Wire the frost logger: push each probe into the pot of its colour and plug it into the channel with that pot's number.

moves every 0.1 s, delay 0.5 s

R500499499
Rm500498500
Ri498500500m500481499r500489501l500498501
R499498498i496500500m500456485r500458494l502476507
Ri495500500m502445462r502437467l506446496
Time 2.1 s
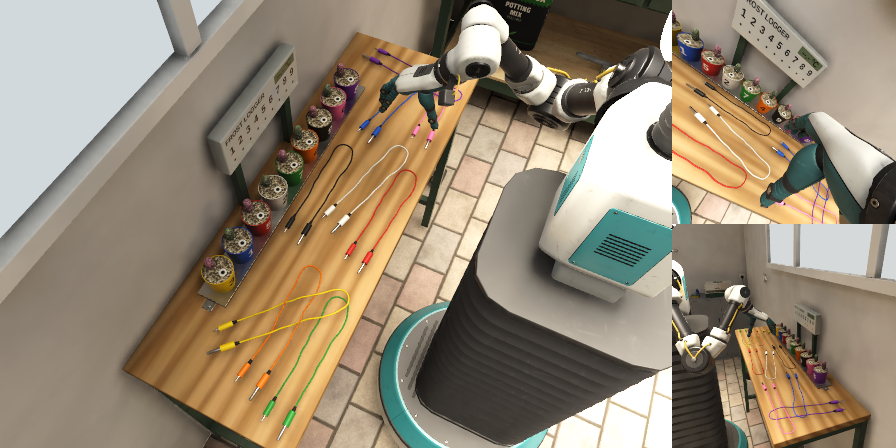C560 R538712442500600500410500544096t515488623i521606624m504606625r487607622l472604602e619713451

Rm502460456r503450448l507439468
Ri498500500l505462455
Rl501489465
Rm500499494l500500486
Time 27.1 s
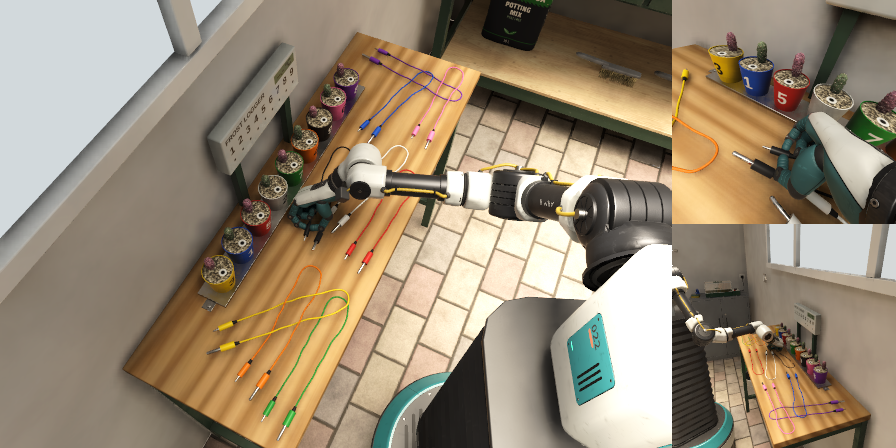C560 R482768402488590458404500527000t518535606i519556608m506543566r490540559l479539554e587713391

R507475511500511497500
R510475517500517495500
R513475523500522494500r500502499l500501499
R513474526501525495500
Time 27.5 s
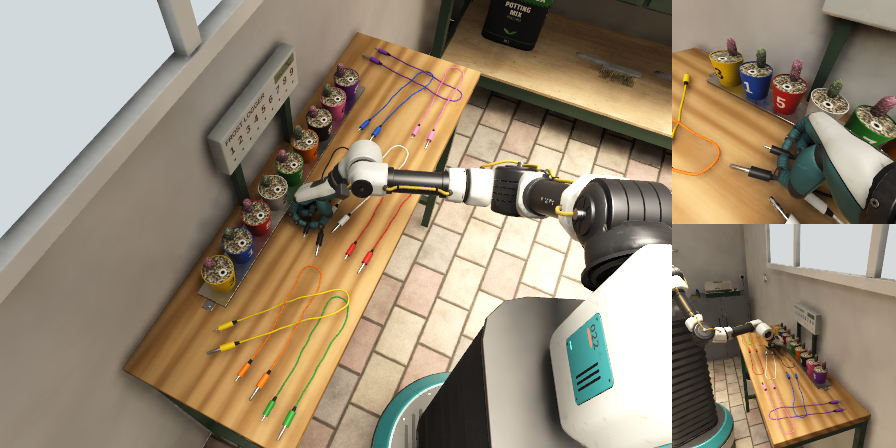C560 R483762403488590458404501529000t518536606i519556608m506543564r490541557l479540552e589711393

R512475528501526496500
R511475529501527496500
R509475529501528496500
R507476529501527497500
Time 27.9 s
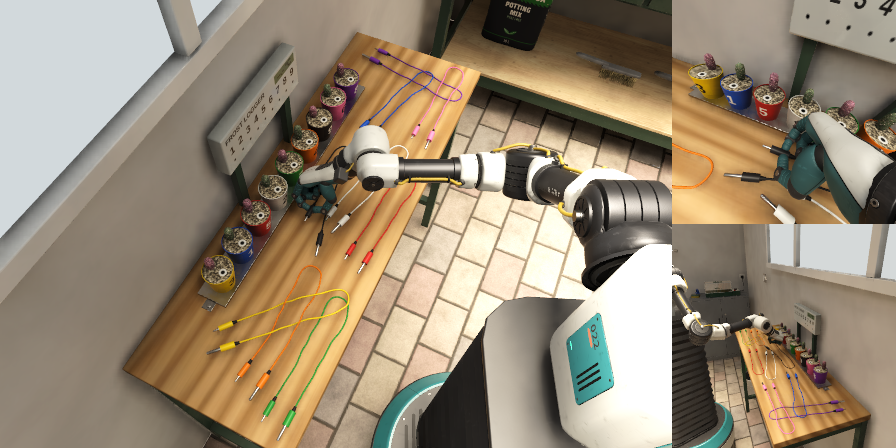C560 R486752410484591461413506550000t518536606i519556608m506545563r490542556l478541551e595704400

R506477530501527498500
R505478531502527498500
R504478531503528499500
R503479530503528500500
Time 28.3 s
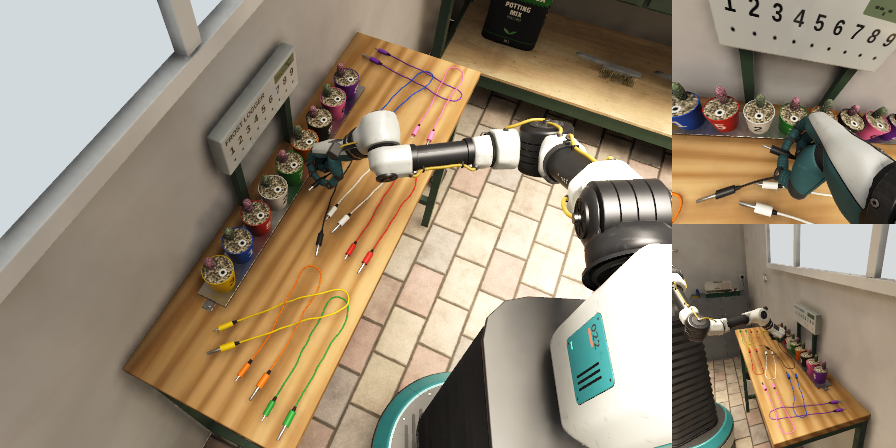C560 R491741425475593472444510582000t518536606i519556608m506545563r490543556l478542551e599695408

R502479531503527500500
R501479531503527501500
R501479531504528502500
R500480530504527502500
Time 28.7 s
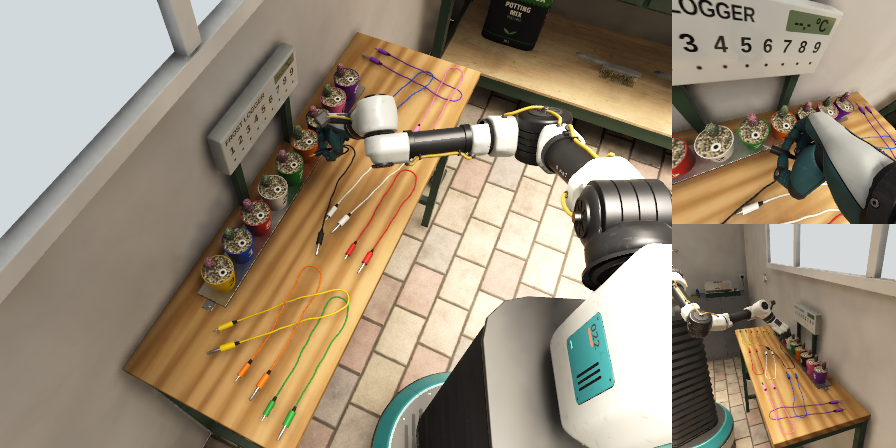C560 R493733437469594484475508597000t518536606i519556608m506545563r490543556l478542551e595693409

R496481528504524502500
R492484526504521502500
R486492519503513501500
R481498512
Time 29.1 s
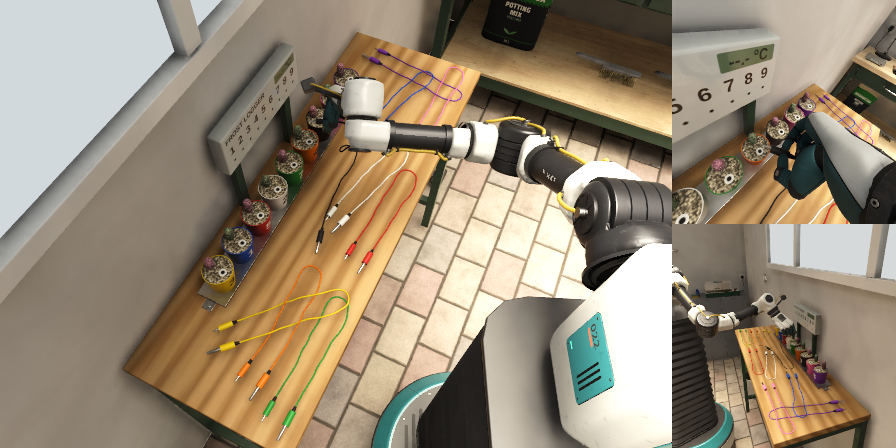C560 R493725452464593502515504599000t518536606i519556608m506545563r490543556l478542551e583698404

R486500505
hold
hold
hold
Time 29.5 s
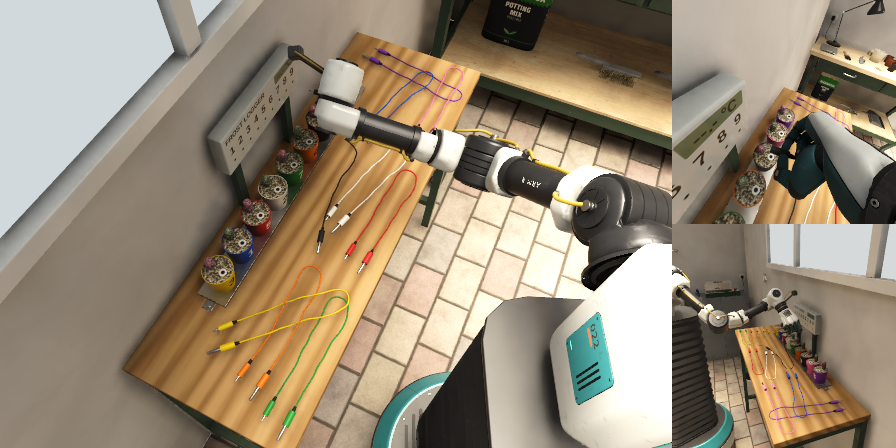C560 R490719464465592517543501590000t518536606i519556608m506545563r490543556l478542551e566699398

hold
hold
R501498498
hold
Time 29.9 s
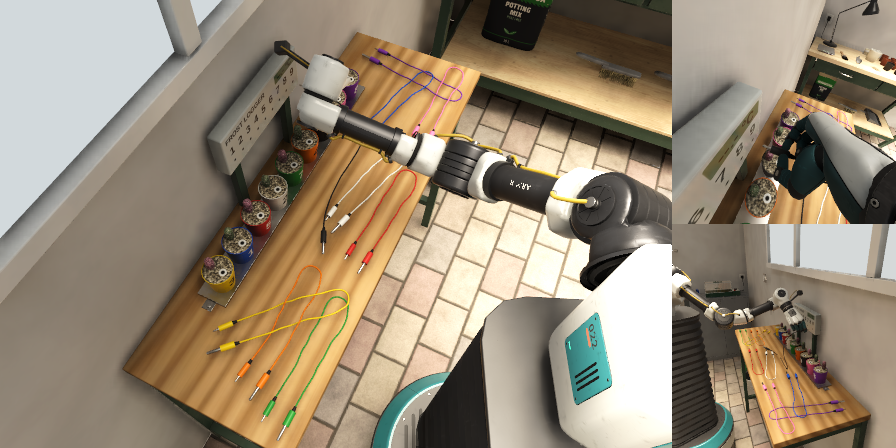C560 R486719465465592517543500590000t518536606i519556608m506545563r490543556l478542551e560699395

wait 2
R499498501500501500500t502520487i504481486
R497498503499502499500t502519488i504481487
R495498503t502518489i504482488
R494498502
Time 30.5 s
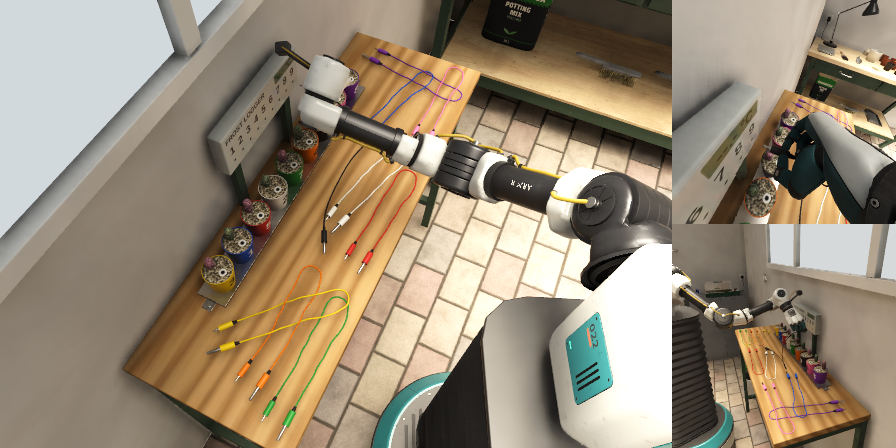C560 R486719465465592517543500590000t518536606i519556608m506545563r490543556l478542551e560699395

R496498500
hold
Rt502517490
Ri504483489
hold
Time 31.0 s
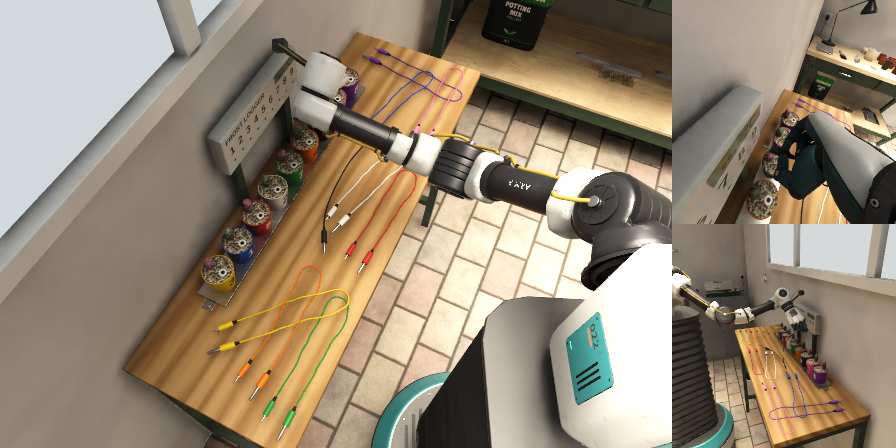C560 R485719467466593517545500589000t518536606i519556608m506545563r490543556l478542551e556697394

hold
R499498500t503520487i505481486
R498498501i505480485
R497498501t503521486
R497498501
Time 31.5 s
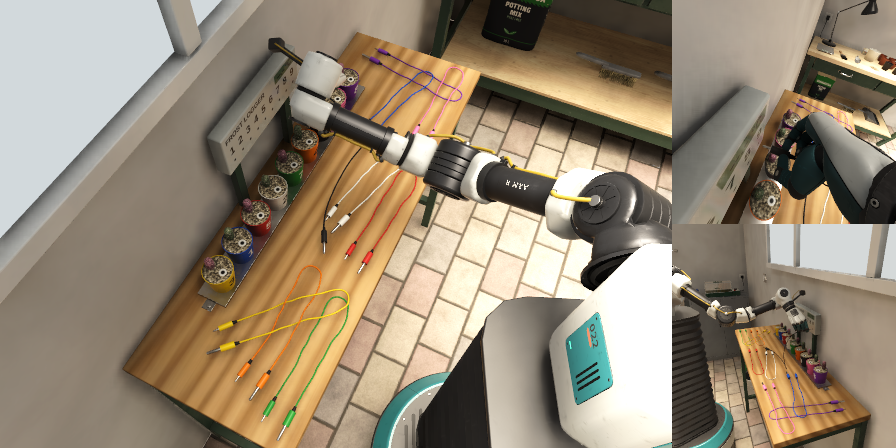C560 R484719467466592517545500589000t518536606i519556608m506545563r490543556l478542551e555697393

R497497501
R498497501
hold
hold
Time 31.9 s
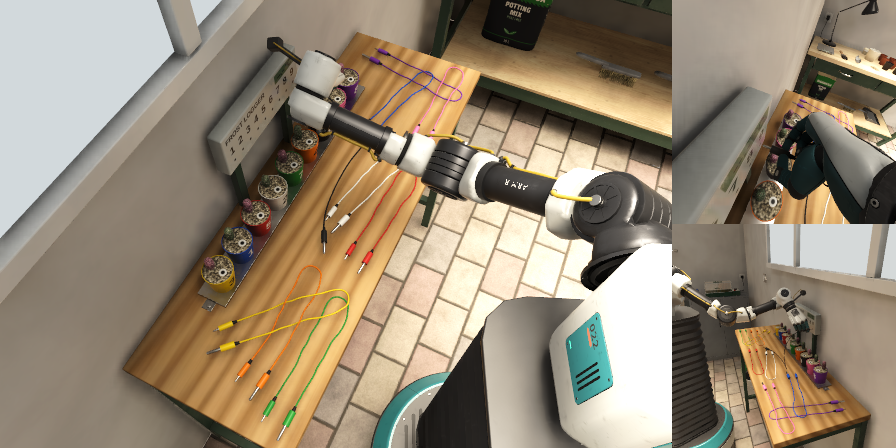C560 R483720468466593517545500589000t518536606i519556608m506545563r490543556l478542551e553696393

R500498499
hold
hold
hold
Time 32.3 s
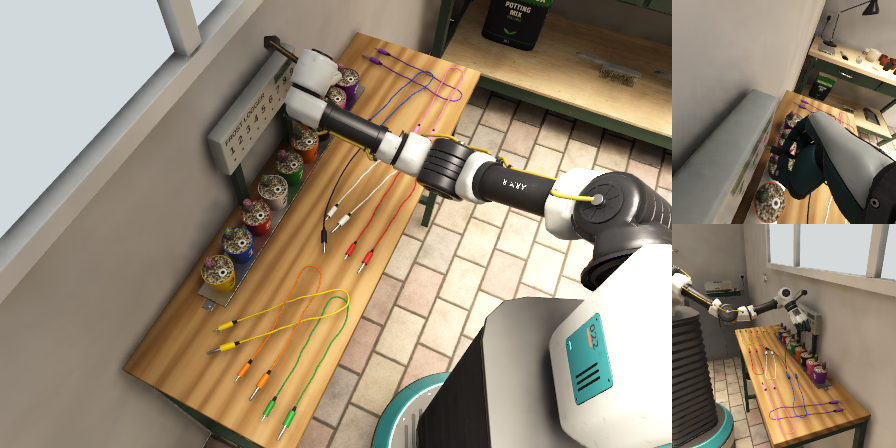C560 R482719468466593517545500589000t517536606i519556608m506545563r490543556l478542551e552695392

R499498499500501500500t503523485i505478484
R498497500500502500500t504524483i506477482
R497497500
R496498500i506477481
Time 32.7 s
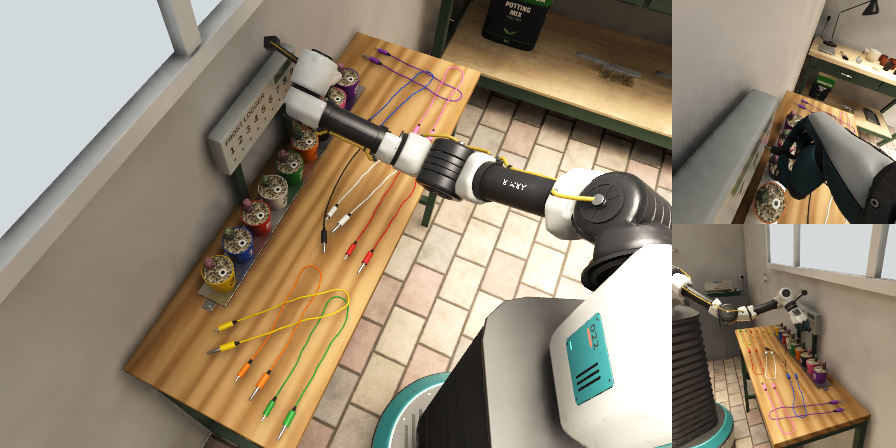C560 R482719468466592517545500589000t517536606i519556608m506545563r490543556l478542551e552695392

R496498500
R495498500
R496498500
R495497500
R494498501
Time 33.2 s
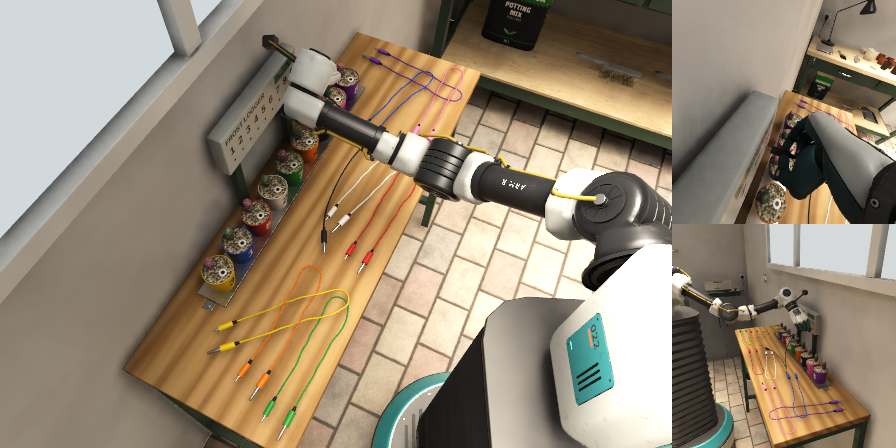C560 R481719469467593517546500589000t517536606i519556608m506545563r490543556l478542551e550694391

R492498501
R490498502
R489498502
R488498502
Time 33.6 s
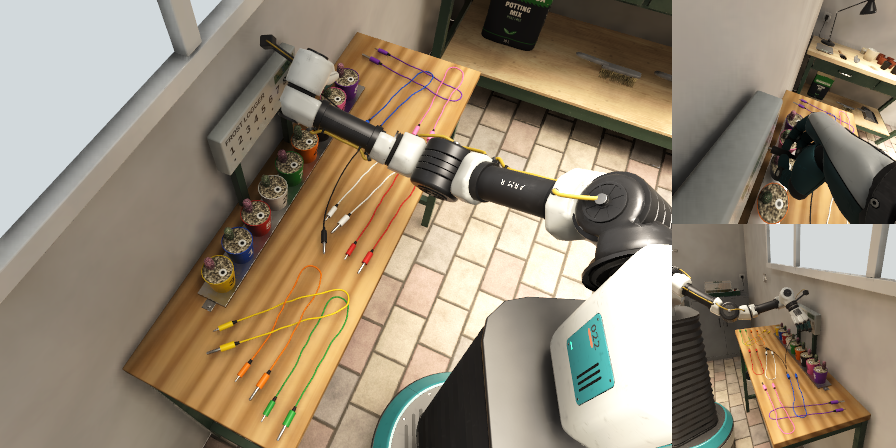C560 R480719469467593517547500588000t517536606i519556608m506545563r490543556l478542551e548693391

R488498502
R488499502
hold
R490498501
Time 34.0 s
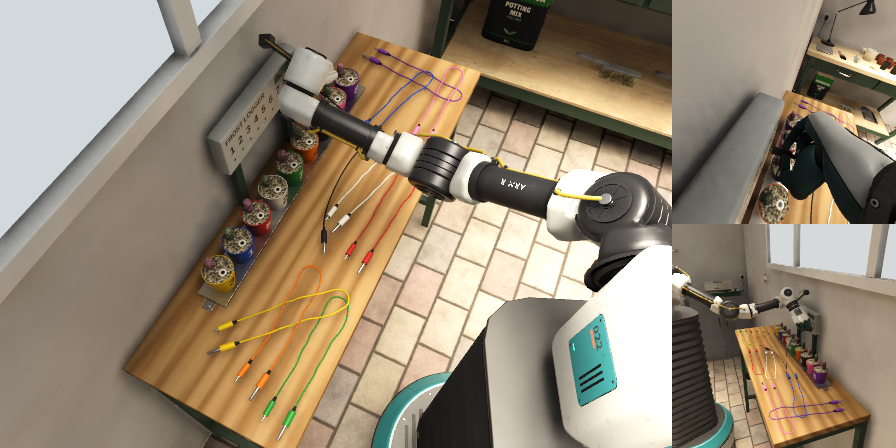C560 R479719469467593517547500588000t514536606i519556608m506545563r490543556l478542551e546691390

hold
hold
R496498500t505514493i503485491
R499498499500500500500t500501499i500498499
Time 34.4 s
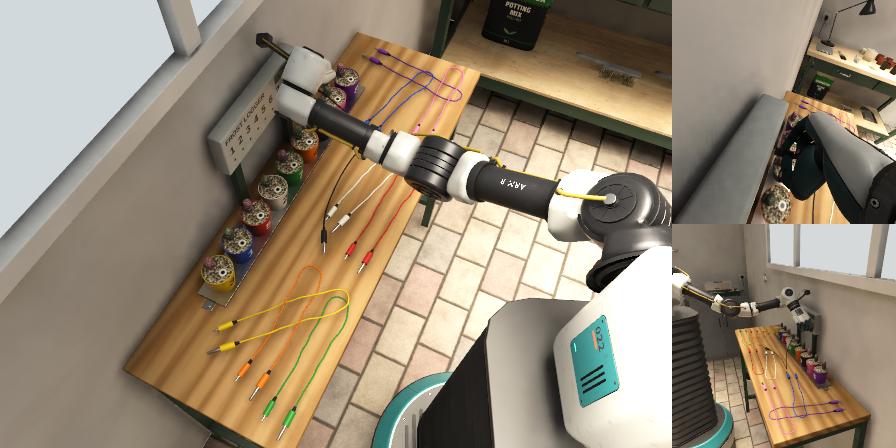C560 R478719470466593518547500588000t512537605i519556608m506545563r490543556l478542551e543690389

R499498499t500498500i500502500
Rt500496500i500504500
Rt501491500i499509499m500499502r500499502l500499501
R501497498t504491501i499509499m500499506r500498504l500498504
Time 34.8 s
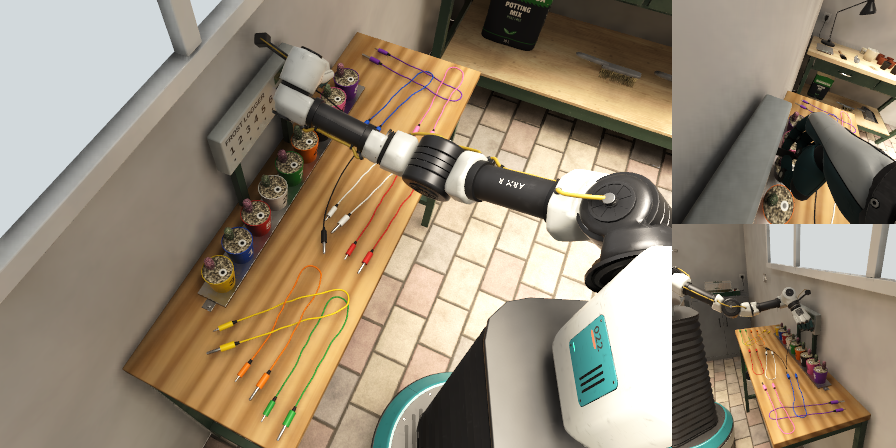C560 R478719470467593518547500588000t512537605i519556608m506545563r490543556l478542551e544690389

R503490497t504497501i499505499r500497505l501497504
R505484497m500500506r500499506l501499505
R509480495t502502500i500499500m500500505
R511480492500499500500t501501500m500500505r500500504l500500503
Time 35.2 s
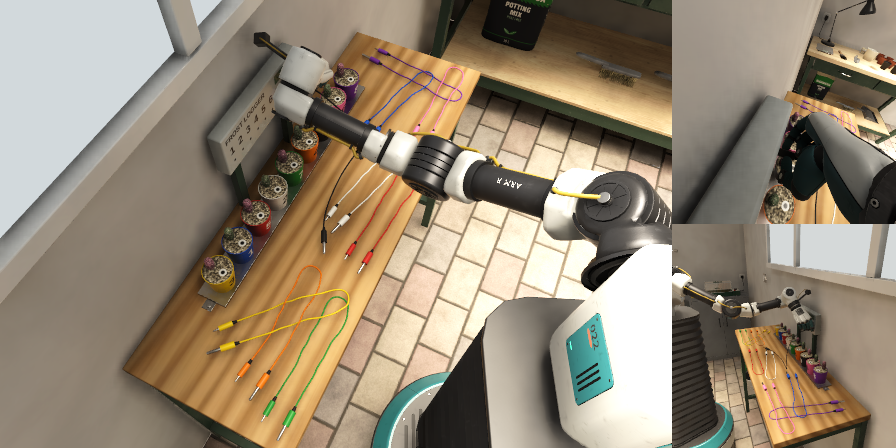C560 R477719470467593518547500588004t512533605i518559609m506545563r490543556l478542551e544690390

R513485486500493501500
R512493479500485501500r500500502l500500502
R508503473499477501500m500500501r500500501
R503510471499473501500l501500501
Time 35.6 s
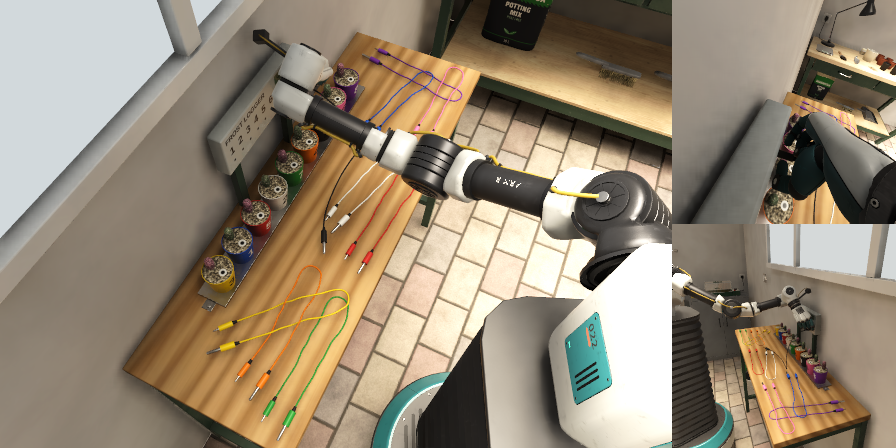C560 R478716470467593518547500588012t516528606i517566607m506544570r490540562l478539556e546691391

R500515469499472501500
R500517468499472501500
R501519468499471502500
R502520468499471502500
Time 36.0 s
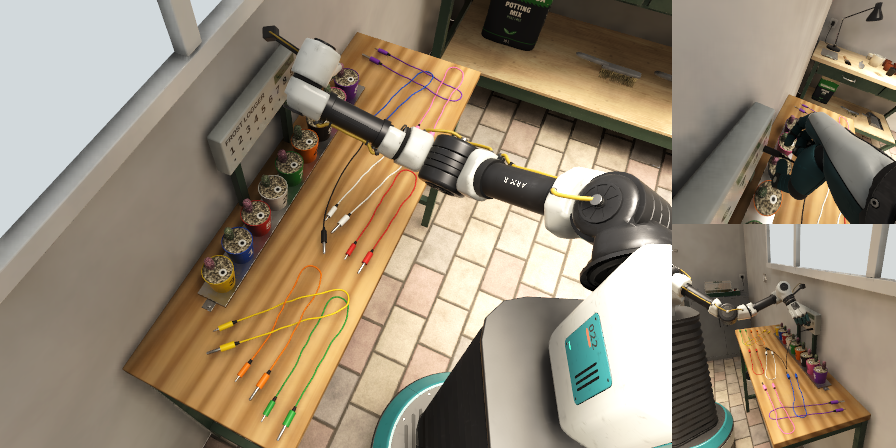C560 R482712463464592513534500594011t517529606i517566608m506544574r490540565l478539559e561697397

R503522467499470502500
R504524466499470502500
R505525466498471502500
R506526466498472501500
